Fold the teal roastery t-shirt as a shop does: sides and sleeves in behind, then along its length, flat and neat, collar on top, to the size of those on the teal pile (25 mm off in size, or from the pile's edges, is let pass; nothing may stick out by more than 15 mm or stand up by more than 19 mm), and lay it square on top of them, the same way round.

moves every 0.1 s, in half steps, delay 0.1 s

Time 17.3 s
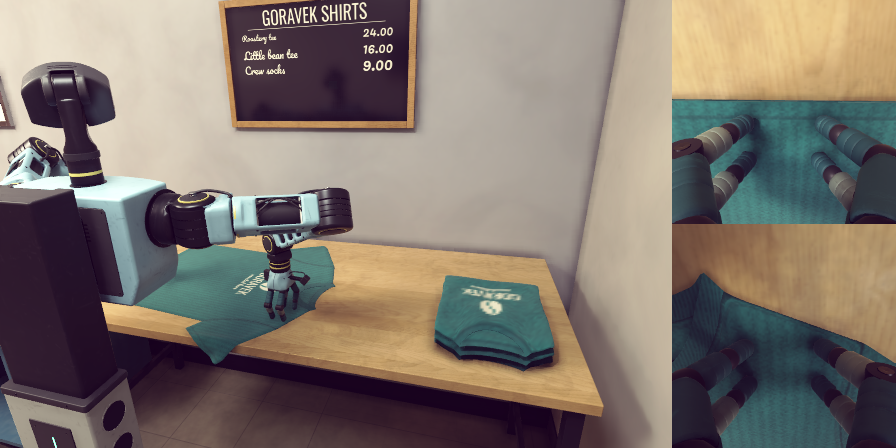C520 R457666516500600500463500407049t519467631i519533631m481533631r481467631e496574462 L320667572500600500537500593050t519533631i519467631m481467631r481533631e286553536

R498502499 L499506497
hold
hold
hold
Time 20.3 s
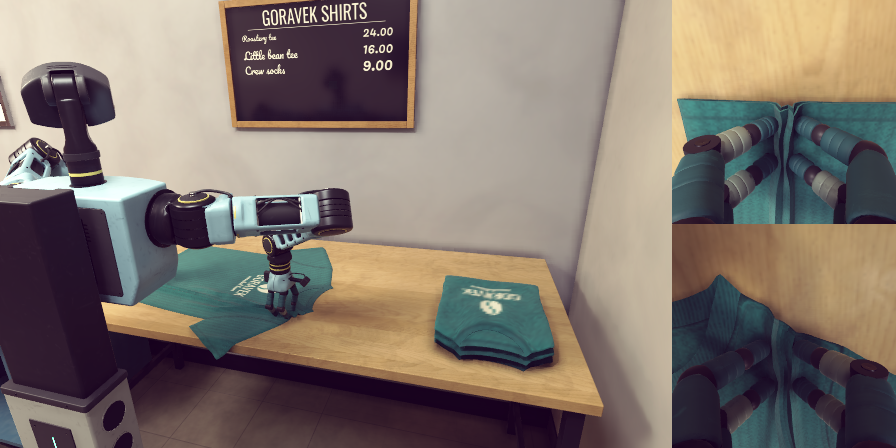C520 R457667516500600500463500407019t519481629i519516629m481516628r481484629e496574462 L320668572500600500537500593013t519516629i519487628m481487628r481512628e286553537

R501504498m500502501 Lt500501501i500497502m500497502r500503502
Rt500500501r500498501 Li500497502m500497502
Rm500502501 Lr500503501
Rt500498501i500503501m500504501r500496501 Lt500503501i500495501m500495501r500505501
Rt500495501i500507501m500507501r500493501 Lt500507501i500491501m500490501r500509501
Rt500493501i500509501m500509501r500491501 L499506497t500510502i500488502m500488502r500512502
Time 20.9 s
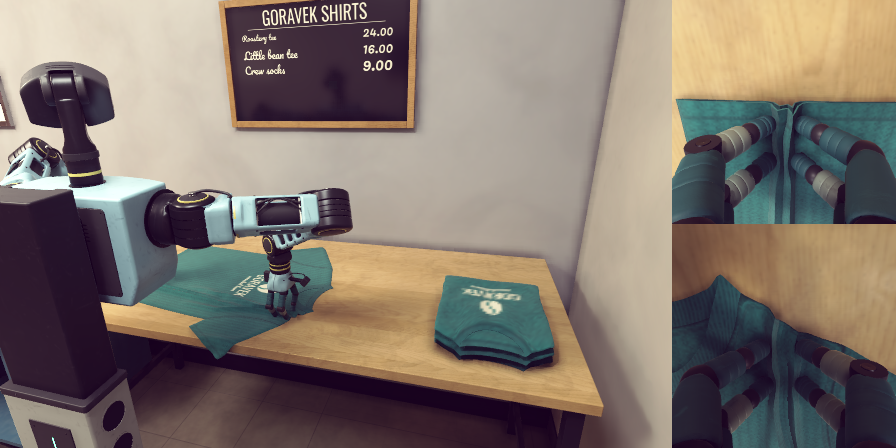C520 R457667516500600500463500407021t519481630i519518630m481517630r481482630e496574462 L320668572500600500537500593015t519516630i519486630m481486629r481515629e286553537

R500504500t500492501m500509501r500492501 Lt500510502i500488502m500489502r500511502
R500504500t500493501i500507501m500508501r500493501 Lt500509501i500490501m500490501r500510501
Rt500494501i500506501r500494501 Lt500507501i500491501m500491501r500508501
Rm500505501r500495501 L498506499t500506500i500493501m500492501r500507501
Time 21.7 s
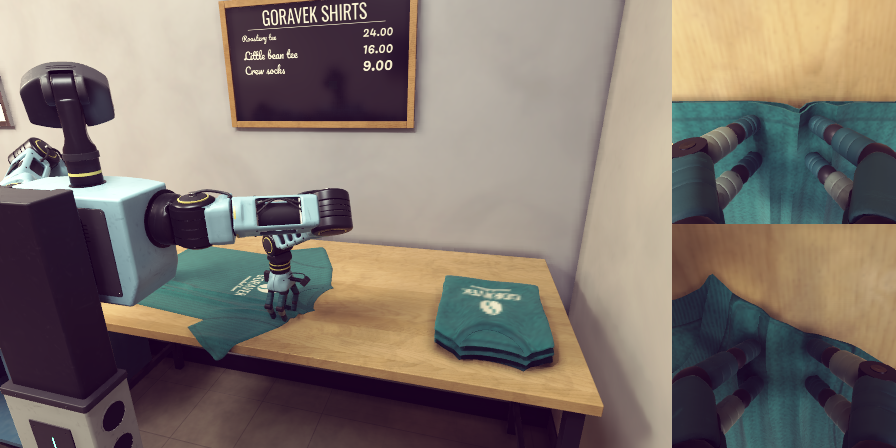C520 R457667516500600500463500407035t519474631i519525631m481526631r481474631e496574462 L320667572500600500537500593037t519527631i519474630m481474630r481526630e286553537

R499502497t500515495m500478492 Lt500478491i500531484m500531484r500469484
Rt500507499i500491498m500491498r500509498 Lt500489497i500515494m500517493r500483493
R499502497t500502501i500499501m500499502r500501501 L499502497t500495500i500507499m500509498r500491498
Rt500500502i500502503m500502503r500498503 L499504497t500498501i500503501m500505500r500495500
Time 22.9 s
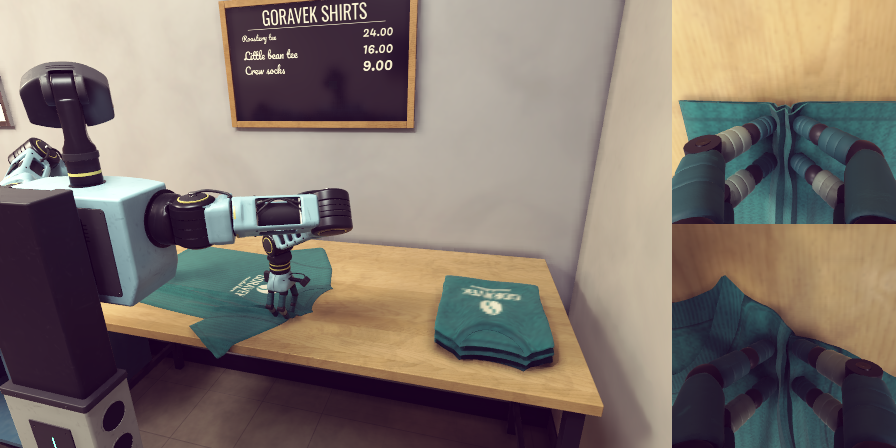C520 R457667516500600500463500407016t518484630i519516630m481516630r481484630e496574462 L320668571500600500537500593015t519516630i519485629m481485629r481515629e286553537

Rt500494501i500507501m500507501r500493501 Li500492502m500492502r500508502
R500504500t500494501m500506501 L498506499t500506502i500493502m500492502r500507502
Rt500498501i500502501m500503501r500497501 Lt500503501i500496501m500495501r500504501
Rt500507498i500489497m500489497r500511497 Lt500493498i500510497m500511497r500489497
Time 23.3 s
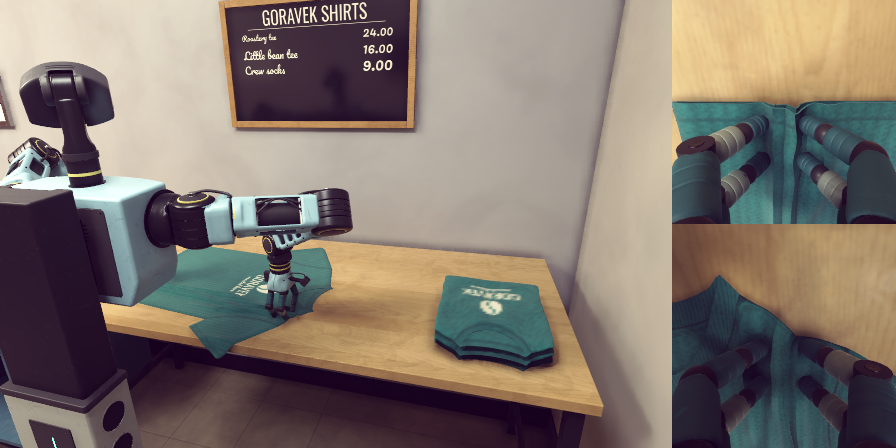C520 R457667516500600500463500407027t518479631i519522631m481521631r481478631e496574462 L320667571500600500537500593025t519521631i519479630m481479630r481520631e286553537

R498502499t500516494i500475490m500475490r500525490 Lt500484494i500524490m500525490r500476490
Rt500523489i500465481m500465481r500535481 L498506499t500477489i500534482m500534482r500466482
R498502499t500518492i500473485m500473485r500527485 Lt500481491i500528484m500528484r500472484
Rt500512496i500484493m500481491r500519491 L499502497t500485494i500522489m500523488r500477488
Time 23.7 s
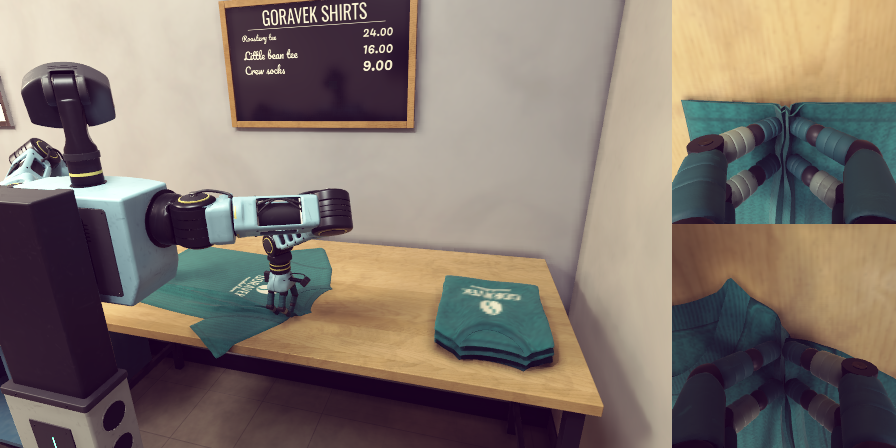C520 R457668516500600500463500407000t518490627i519506626m481508627r481492627e496574462 L320668572500600500537500593004t519511627i519491627m481490627r481509627e286554537

R499502497t500509498i500488496m500485494r500515494 Lt500487495i500519491m500521490r500480490
Rt500507499i500491497m500489496r500512496 L499504497t500488496i500517492m500519491r500481491
Rt500505499i500495498m500492497r500508497 L499506497t500490497i500514494m500516493r500485493
Rt500503500i500498500m500495499r500505499 Lt500493498i500510496m500512495r500488495
Rt500502500i500499500m500496499r500504499 Lt500492498i500511496m500513495r500487495
Rt500501500i500500501m500499500r500502500 Lt500490496i500515493m500516493r500484493
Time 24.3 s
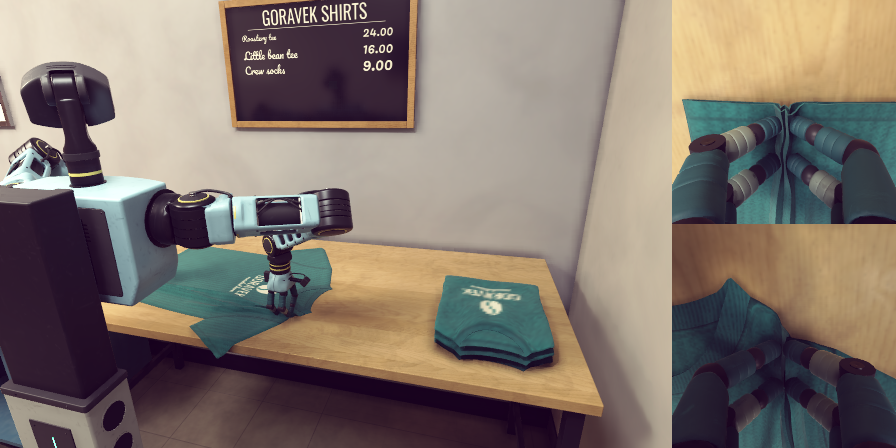C520 R457667516500600500463500407001t518490629i519507628m481508629r481491629e496574462 L320668572500600500537500593004t519511629i519491628m481490629r481510629e286553537

Rt500497502i500505503m500504502r500496502 Lt500487494i500519490m500520490r500480490
Rt500501500i500499500m500498500r500502500 Lt500480489i500529481m500530480r500470480
Rt500505498i500493497m500491497r500509497 L499506497
Rt500507497i500491496m500489496r500511496 Lt500480489i500529481m500530480r500470480
Rt500507497i500490496m500488495r500512495 Lt500478488i500530479m500532478r500468478
Rt500513494i500482490m500480489r500520489 Lt500477487i500532478m500533477r500467477
Rt500518490i500475484m500473483r500527483
Rt500523486i500468477m500467476r500533476
Rt500524485i500467476m500466474r500534474
hold
Rr500534474
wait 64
R500502500 L498502499
R501500503499502497500 L499500502
R503494506 L500494504
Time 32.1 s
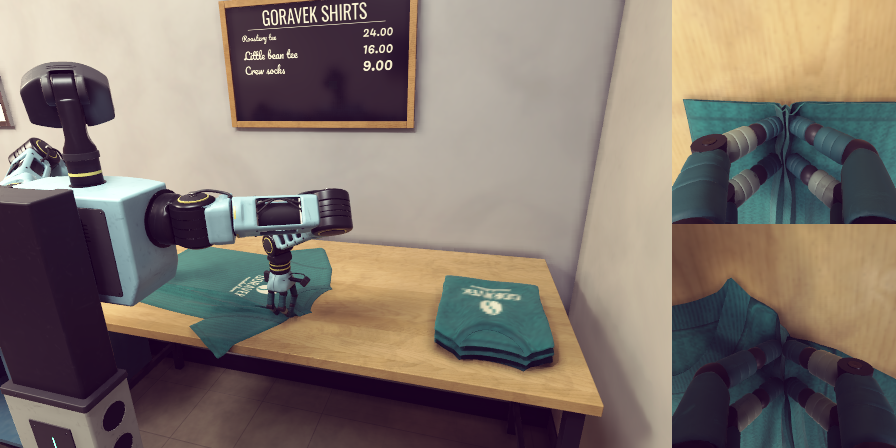C520 R457667516500600500463500407000t518491629i519506628m481507629r481492629e496574462 L320668572500600500537500593003t519511629i519492628m481491628r481509628e286553537

R503488511501500498500 L501488507501500498500
R506480515503500499500 L501480510503500499500
R506474517504498497500 L502472513504500497500
R509466521505498498500 L503466515505500498500
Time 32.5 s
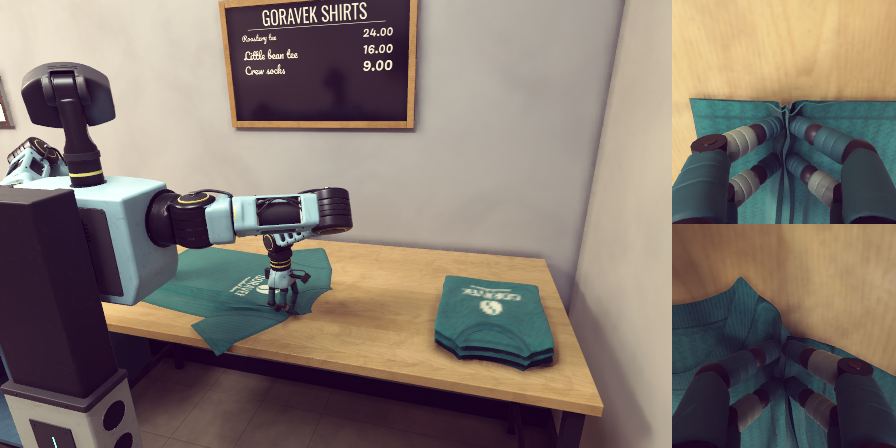C520 R458665519500600501463501407000t518491629i519506628m481507629r481492629e496574463 L320666573500600501537499593003t519511629i519492628m481491628r481509628e286553536

R509462525506498497500 L504462518505498498500
R510456531506498497500 L503456523506498497500
R512452536506498497500 L504452525506498497500
R513448539508498498500 L505448528508498498500
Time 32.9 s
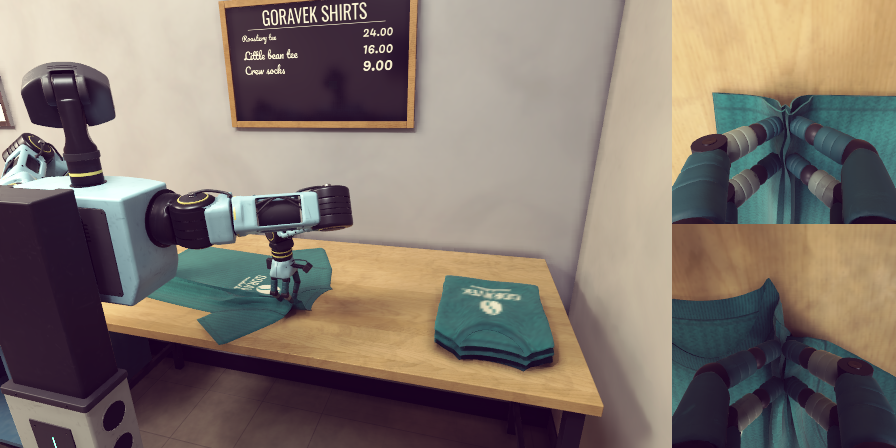C520 R459658524502600504464505407000t518491629i519506628m481507629r481493629e496572462 L321659577502600504536496593003t519511629i519492628m481491628r481509628e284550535

R514446540508498498500 L504446530508498498500
R514444540508498498500 L504446530508498498500
R513446542509498496500 L506444531508498498500r500466476
R513446542509498496500 L506446531508498498500
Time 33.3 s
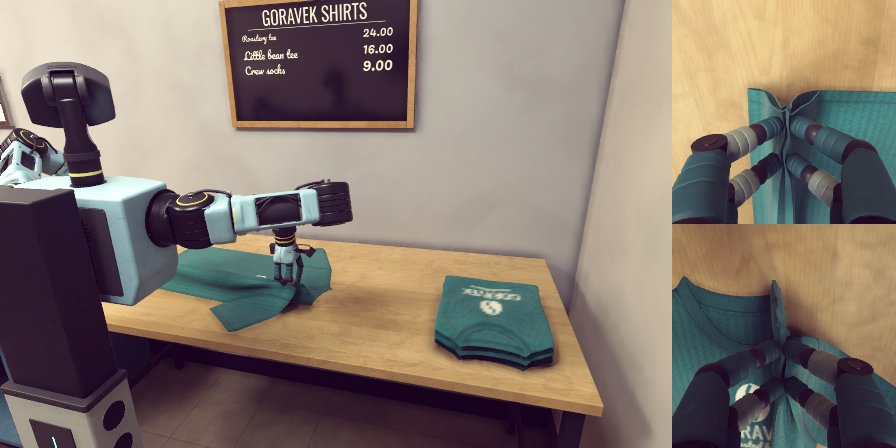C520 R462649531503600509465509407000t518491629i519506628m481507629r481493629e496570463 L322650583503600509535491593003t519511629i519492628m481491628r481509629e283546532

R512448544509498496500 L506448531508498498500m500533476
R513448542508498498500e494476515 L506448531508498498500i500531478
R511448543508496498500e494476515 L507448529508496498500
R512448541508496498500 L507448529508496498500
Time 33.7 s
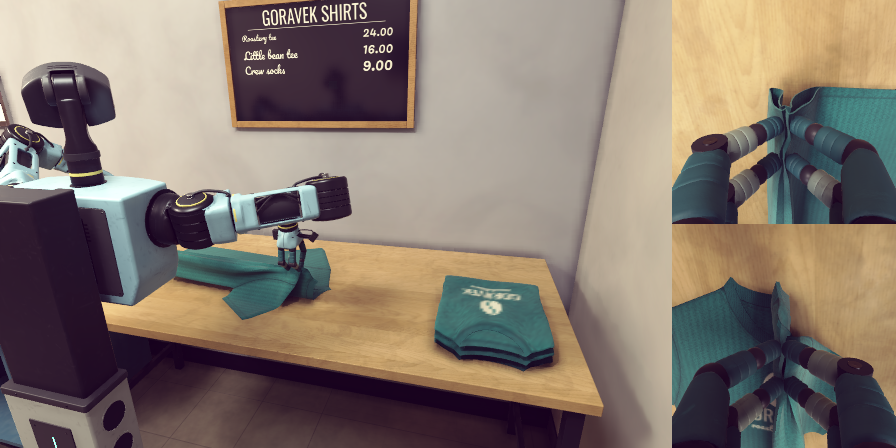C520 R464640539505599514467515407000t518491629i519506628m481507629r481493629e495567465 L323640588505599513533486593002t519511629i519493628m481491629r481509628e282543530

R512450541509498496500 L507450529509496496500
R513452542509498496500 L509450530509498496500
R512452544509498496500 L509452530508498498500
R512452544508498498500 L509452530508498498500
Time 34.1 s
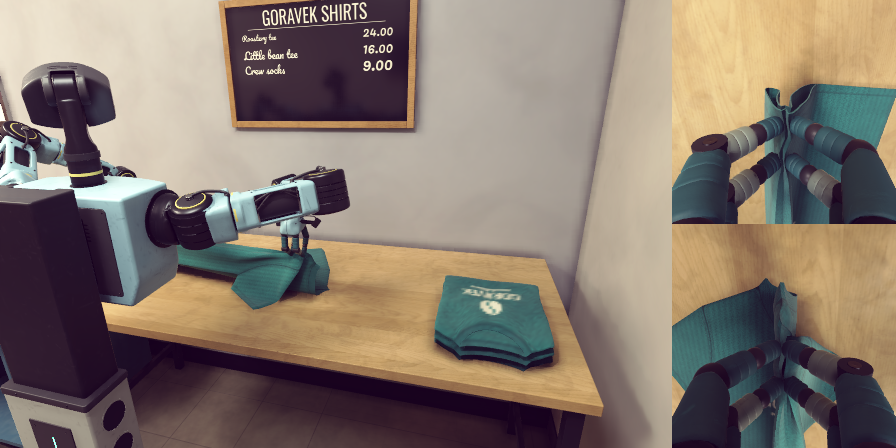C520 R467632547506598519469520407000t518491629i519506628m481507629r481493629e494564467 L325632594507598518531481593002t519511629i519493628m481491629r481508628e282541529

R511452543508498498500 L506454531508498498500
R512454541508498498500 L507454529508498498500
R512454541509496496500 L507454529508498498500
R513454542509498496500 L507456529508498498500
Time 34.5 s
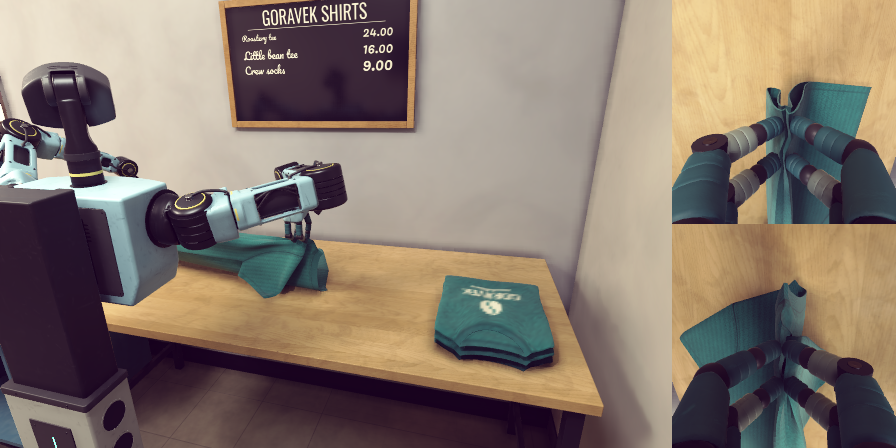C520 R469624554507597523470524408000t518491629i519506628m481507629r481493629e493562470 L326624600508597523530476592002t519511629i519493628m481491629r481509628e283539528

R513456542509498496500 L507456529511496497500
R511458543509498496500 L509458530
R511458543508496498500 L509456530510498499500
R510460540510498499500 L508460527508498498500e503506506
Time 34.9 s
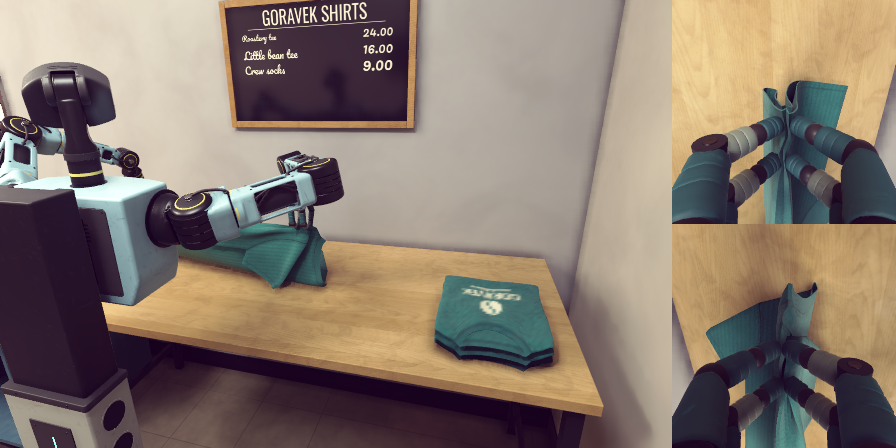C520 R471616562509596528472529408000t518491629i519506628m481507629r481493629e491560474 L328616605508596527528471592002t519511629i519493628m481491629r481509628e284538528

R511462538510498499500 L508462527508498498500e496514507
R511466534508498498500 L505466524508496498500
R509470530506498497500 L504470521508498498500
R508474527506498497500 L504474518
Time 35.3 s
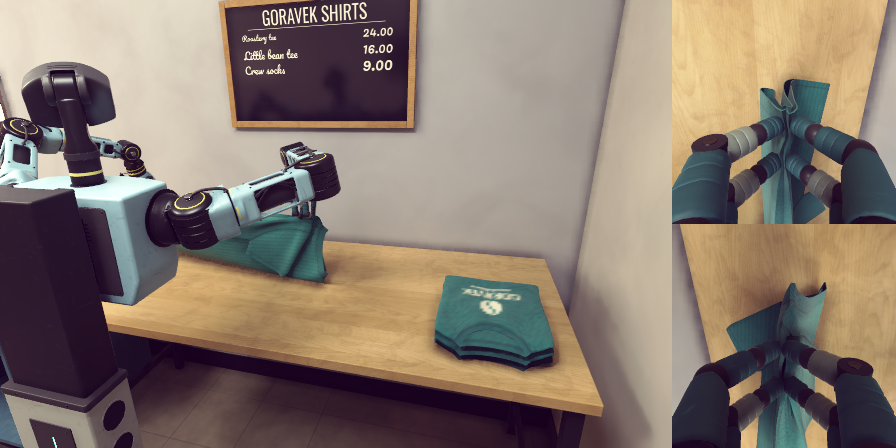C520 R473610569509594532474533409000t518491629i519506628m481507629r481493629e489558477 L329610610509594532526467591002t519511629i519493628m481491629r481509628e285539529

R506478522 L506478515505498498500
R506482517505498498500 L503482511
R505486512 L502486508505498498500
R502490508 L502490505
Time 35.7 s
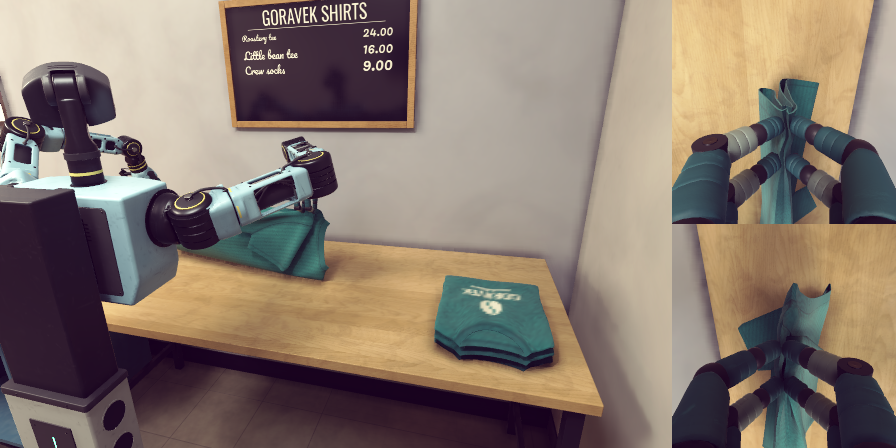C520 R474606574510593535475536410000t518491629i519506628m481507629r481493629e487557480 L330607613510593534525464590002t519511629i519493628m481491629r481509628e286538530

R500492504503500499500 L501492503
hold
hold
hold
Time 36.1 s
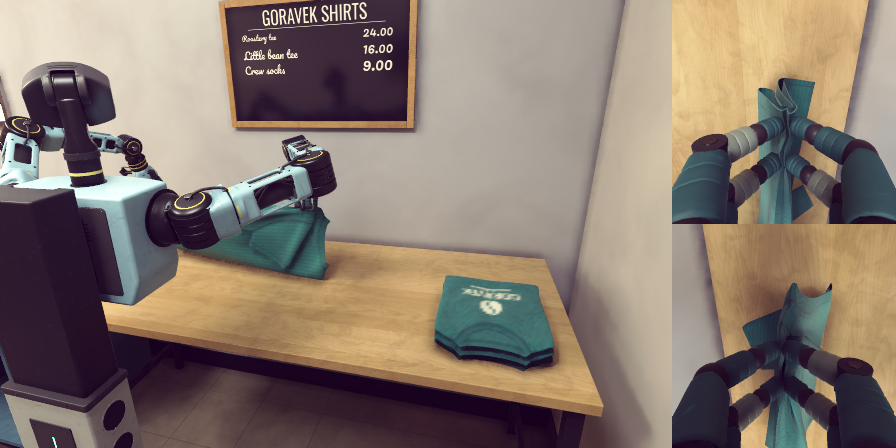C520 R474605575510593536475537410000t518491629i519506628m481507629r481493629e487557480 L330606614510593536525463590002t519511629i519493628m481491629r481509628e286538530

hold
hold
hold
hold
hold
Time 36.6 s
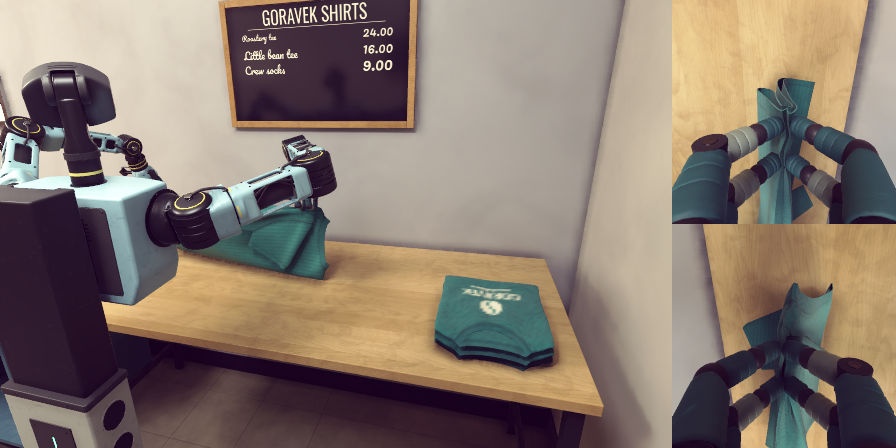C520 R474605575510593536475537411000t518491629i519506628m481507629r481493629e487557480 L330606614510593536525463590002t519511629i519493628m481491629r481509628e286538530

hold
hold
R500500496 L497498496
R501502494 L496500495
R499506490 L496502491
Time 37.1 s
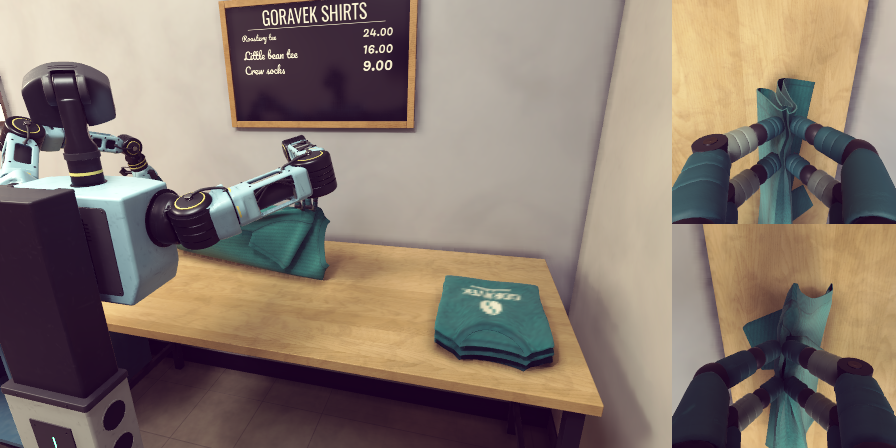C520 R474605575510593536475537411000t518491629i519506628m481507629r481493629e487557480 L330606614510593536524463590002t519511629i519493628m481491629r481509628e286538530

R498508487e503500495 L497506489
R495512484e504500493 L497510485
R495514481502500501500e507500488 L495514481
R494518478 L495518476
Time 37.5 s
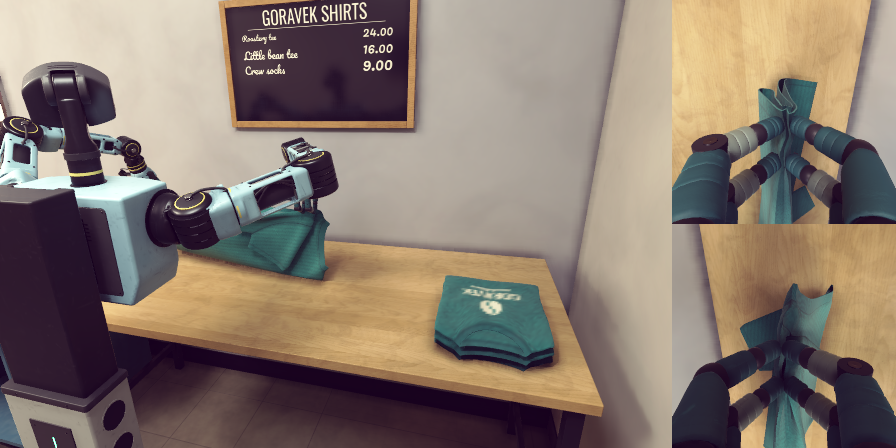C520 R474607573510593536475537411000t518491629i519506628m481507629r481493629e488557479 L330607613510593536524463590002t519511629i519493628m481491629r481509628e285538529

R494522474 L492522473
R492526468 L491526470
R492528466 L491528467
R491530463 L491532463
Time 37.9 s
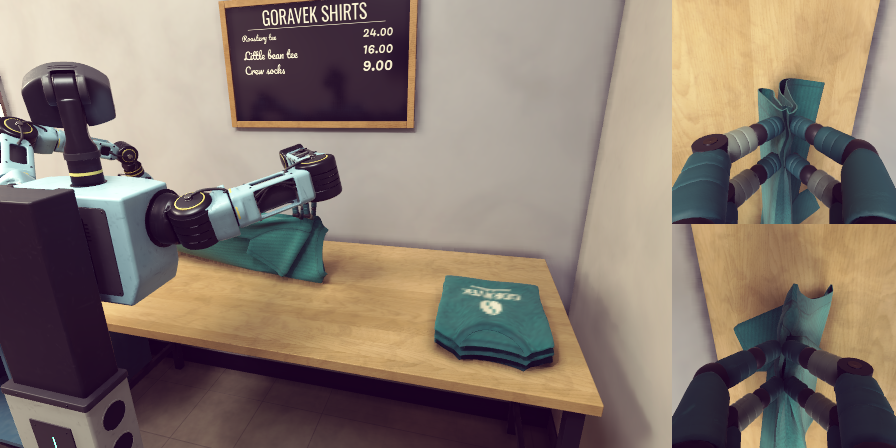C520 R473611569510593537475538411000t518491629i519506628m481507629r481493629e490558476 L329611608510593536524463589002t519511629i519493628m481491629r481509628e282538527

R489534462 L490534460
R490536460 L488534459
R490536460 L488536459
R490536460 L488536459
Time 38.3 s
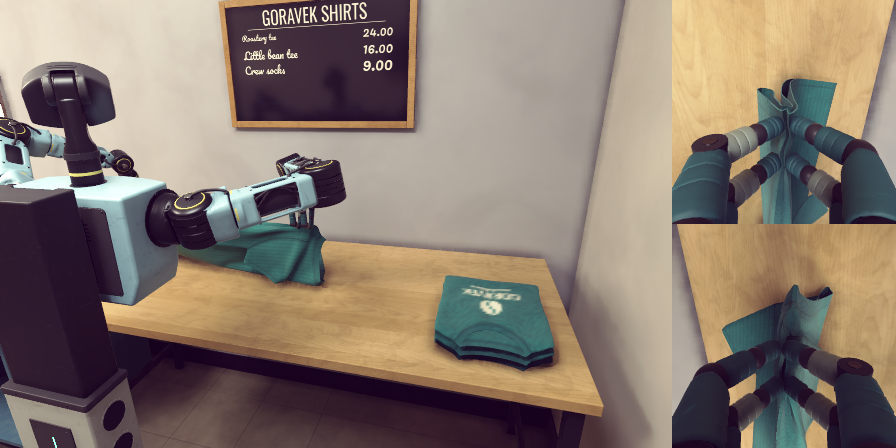C520 R471617563510592537475538411000t518491629i519506628m481507629r481493629e492560471 L327617602510593536524463589002t519511629i519493628m481491629r481509628e279538525

R490536460 L488536459
R490534460 L490534460e483510490
R491534458 L490534460
R488534459 L488534459
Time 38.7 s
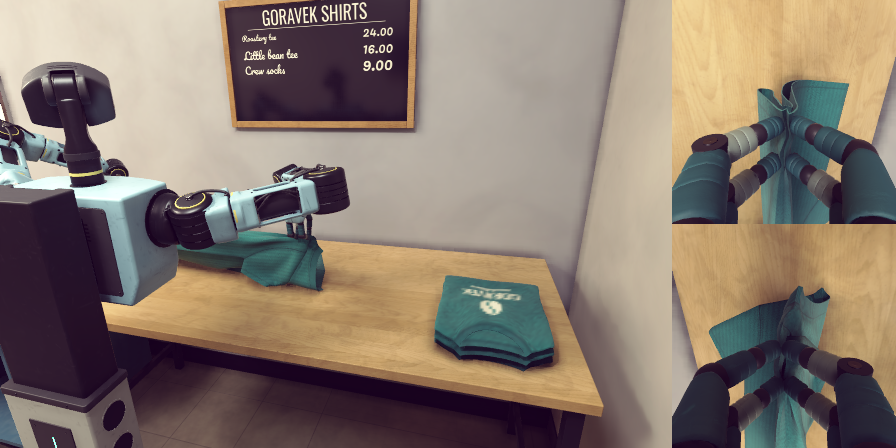C520 R469624556510592537475538411000t518491629i519506628m481507629r481493629e494563466 L325624595510593536524463589002t519511629i519493628m481491629r481509628e276539523

R490536460e507506479 L488534459
R490534460 L488534459
R490534460 L488536459
R490534460 L490534460
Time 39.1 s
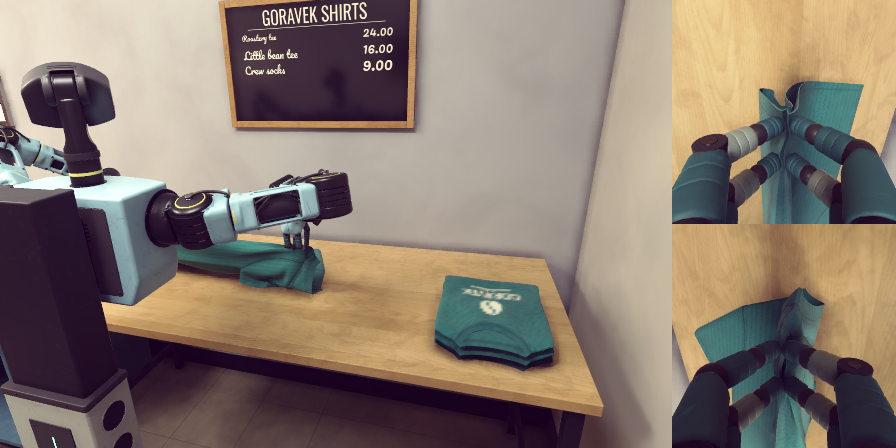C520 R468630549510592537475538411000t518491629i519506628m481507629r481493629e496565462 L323630589510593536525463589002t519511629i519493628m481491629r481509628e273540521

R490534460 L490532460
R490534460 L490532460
R488534459 L488534459
R488534459 L488534459
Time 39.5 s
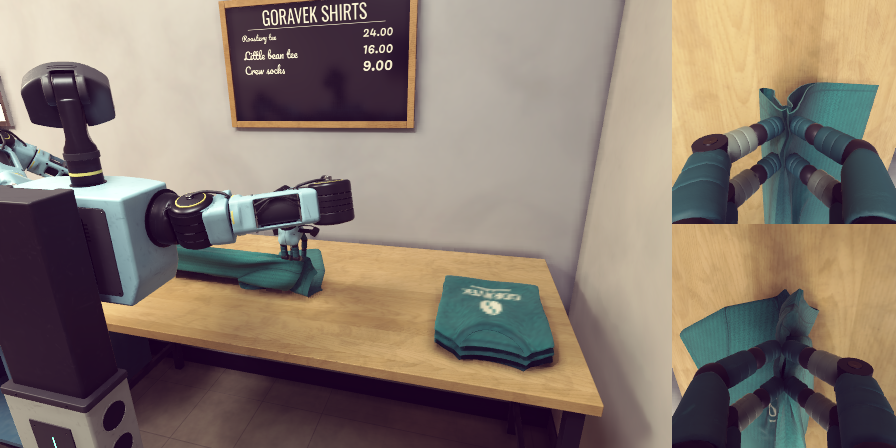C520 R466636543510592537475538411000t518491629i519506628m481507629r481493629e497567458 L322636582510593536525463589002t519511629i519493628m481491629r481509628e271541519

R490532460 L488532459
R490532460 L488532459
R490532460 L489532462
R491532458 L490532460
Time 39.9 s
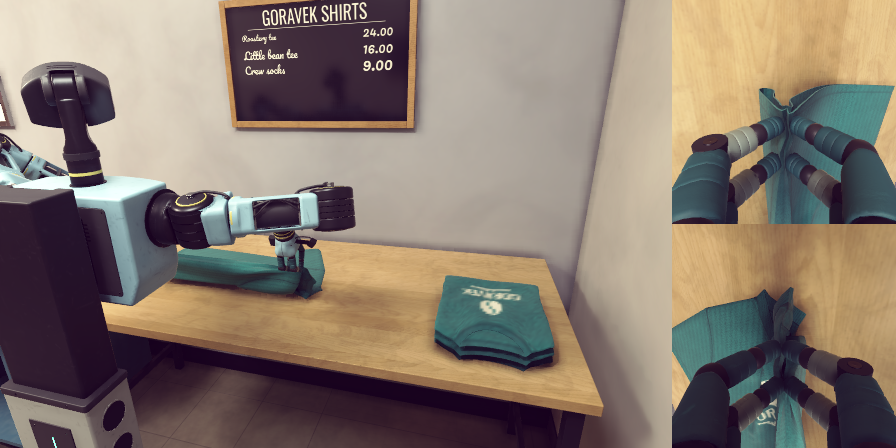C520 R464642536510592537475538411000t518491629i519506628m481507629r481493629e497569454 L320642575510593536524463589002t519511629i519493628m481491629r481509628e268543518

R488532459 L488532459
R490532460 L488532459
R490532460 L488532459
R490530460 L490530460
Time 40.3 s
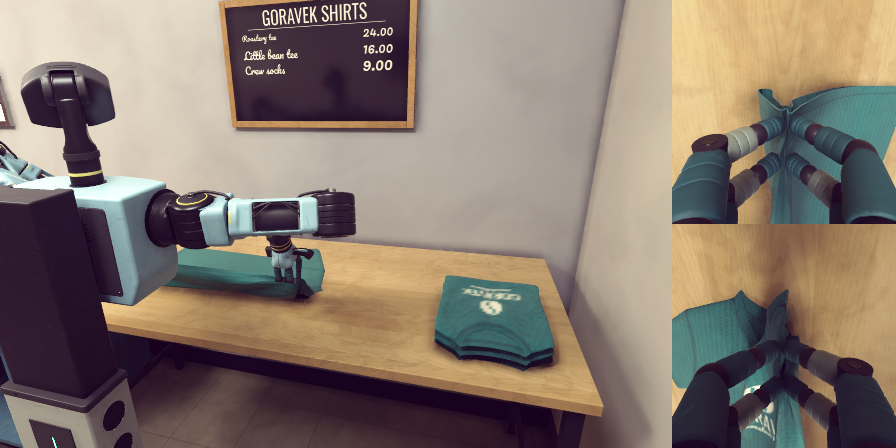C520 R462648530510593537475538411000t518491629i519506628m481506629r481493629e498572450 L318648569510593536525463589002t519511629i519493628m481491629r481509628e265546516

R490530460m500469476r500531476 L490530460
R488530459 L490530460
R488530459 L487530461
R490528460 L488530459e483524486
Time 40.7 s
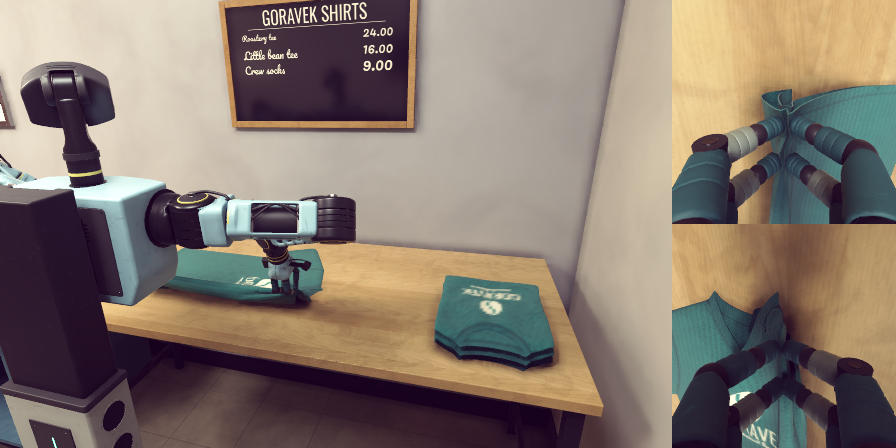C520 R460653523510593537475538411000t519491629i519506628m481504628r481495628e498574447 L316653562510593536524463590002t519511629i519493628m481491629r481509628e261551514

R490528460 L488528459e486520488
R490528460 L490528460
R490528460 L490526460
R489526462 L489524462
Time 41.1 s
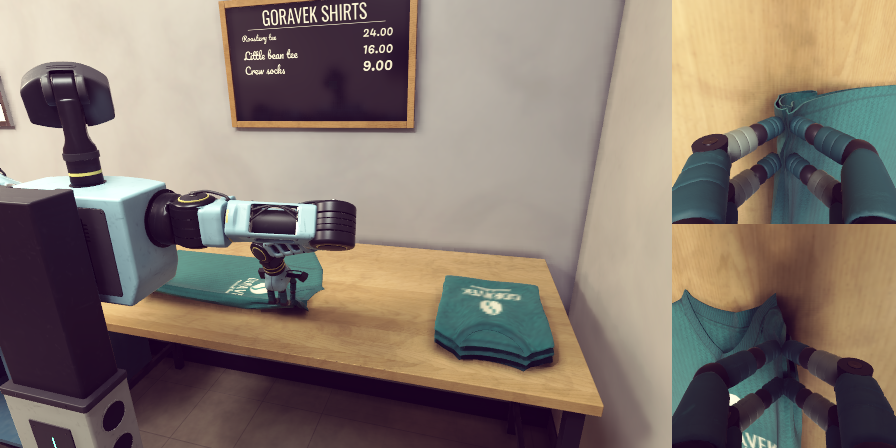C520 R459659516510593537475538411000t519491629i519506628m481504628r481495628e498575443 L314659556510593536525463589002t519511629i519493628m481491629r481509628e258556512

R491524463 L490522465
R491520467 L491520467
R491518470 L490518472
R494514474 L491514475
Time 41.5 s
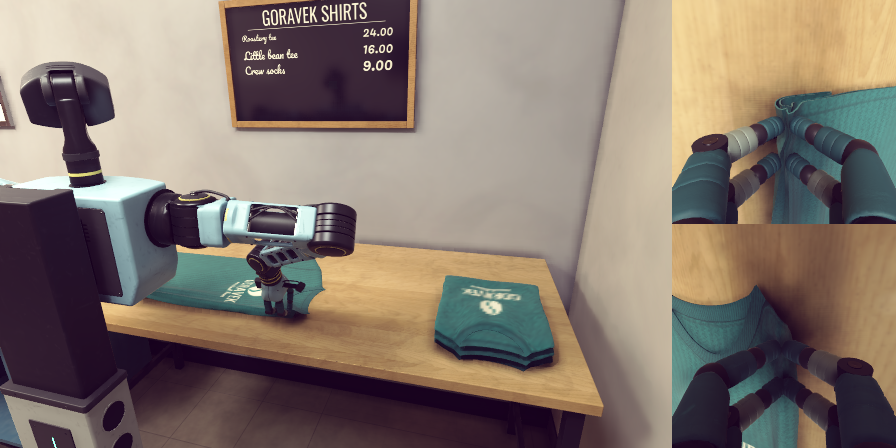C520 R457663510510593537475538411000t519491629i519506628m481504628r481495628e498576441 L313663550510593536524463589002t519511629i519493628m481491629r481509628e256559509

R497512477 L495512476
R496508482 L497508480
R497508485 L497506485
R497504489 L497504489
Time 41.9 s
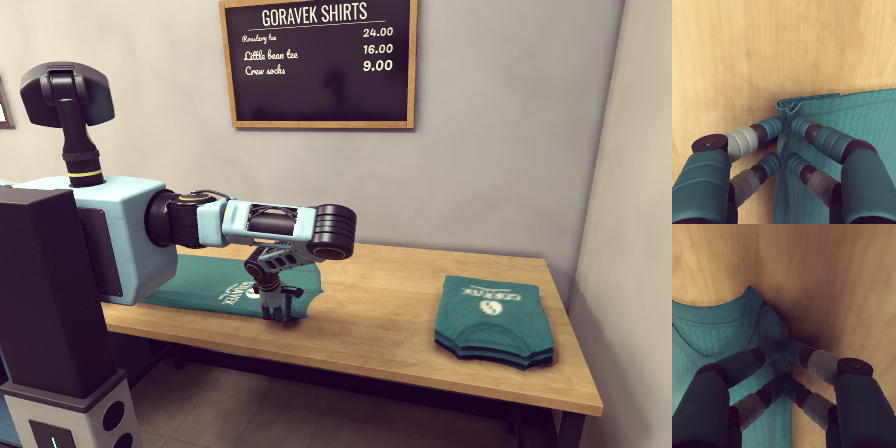C520 R456665507510593537475538411000t518491629i519506628m481504628r481495628e497577439 L312665546510593536525463590002t519511629i519493628m481491629r481509628e255560508

R498502492 L497502494
hold
hold
L499498497502500501500
hold
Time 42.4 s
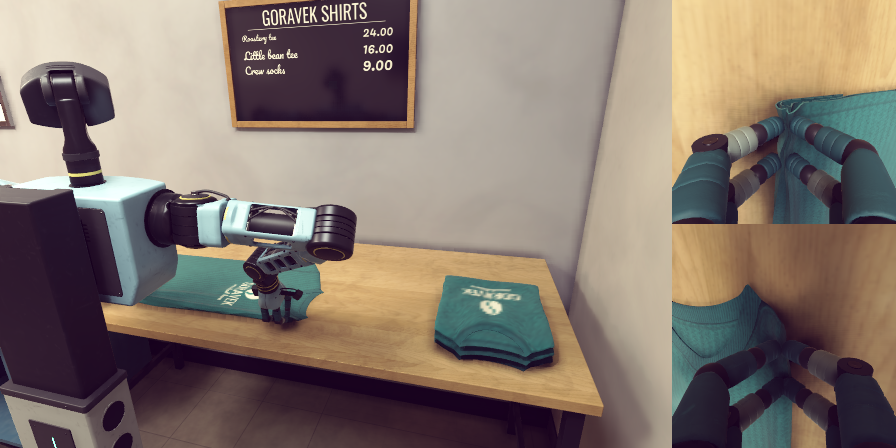C520 R456665506510593536475538411000t518491629i519506628m481504628r481495628e497577438 L312665545510593536524463590002t519511629i519493628m481491629r481509628e255561507

hold
hold
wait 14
R499498497t500522487i500470479m500472479r500529479 L497498496t500479488i500528481m500531479r500470479
R498498495t500508495i500487492m500488492r500512492 L498498495t500492496i500512493m500515492r500485492
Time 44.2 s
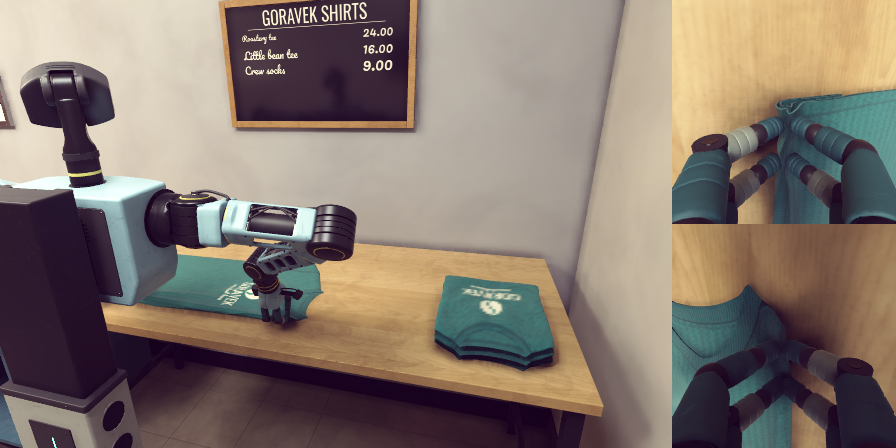C520 R456665506510593536475538411000t518491629i519506628m481504628r481495628e497577438 L312665545510593536525462589002t519511629i519493628m481491629r481509628e255561507

R499496493t500489500i500511501m500512501r500488501 L497498494t500509501i500490502m500492501r500509501
R499496493t500481502i500522503m500523503r500478503 L498496492t500516502i500479503m500482502r500519502
R499496493t500480502i500525503m500522503r500479503 L498496492t500518502i500477503m500480502r500521502
R498496492t500489502i500516502 L499496493t500511501i500484502m500485501r500515501
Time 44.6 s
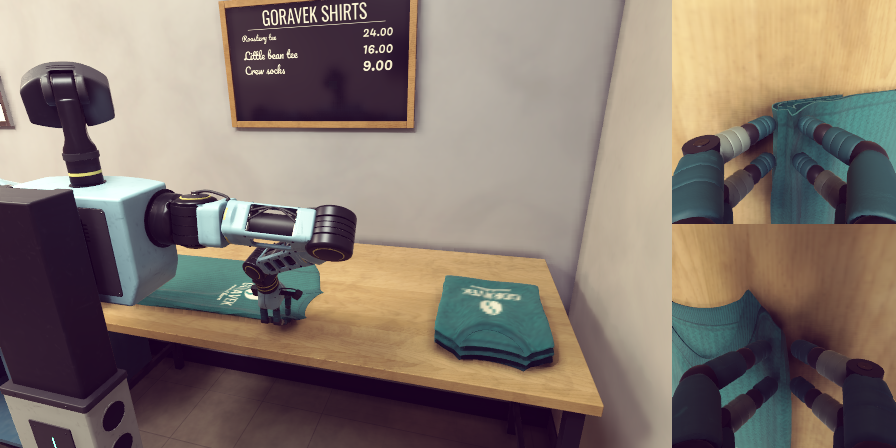C520 R456665505510593536475538411024t518478630i519518630m481517630r481482630e497577437 L311665544510593536525462589025t519522630i519481630m481481630r481520630e255560507

Ri500506501 L499496493t500503501i500494501m500494501r500506501
R498498492i500501500 Lt500499500m500499500r500501500
R498496492t500501500 L498496492i500501500r500499500
R498496492 L497496494r500499500
